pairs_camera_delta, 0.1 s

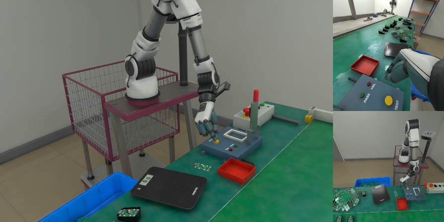R 183 100 1153, 37 92 12, -62 34 -70, 0, tips 15 40 124, 17 51 126, 7 43 73, -10 40 65. Camera 646, -5 -92 -40

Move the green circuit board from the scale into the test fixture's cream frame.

position x=-10 y=+11 z=-7 rotation rx=+0.0 ry=-0.5 rz=-0.2 grip=+7 thumb thumb_x=+0 thumb_y=-12 thumb_z=+0 index index_x=-2 index_y=+14 index_z=+0 middle middle_x=+0 middle_y=+0 middle_z=+1 ring ring_x=+0 ring_y=+0 ring_z=+1
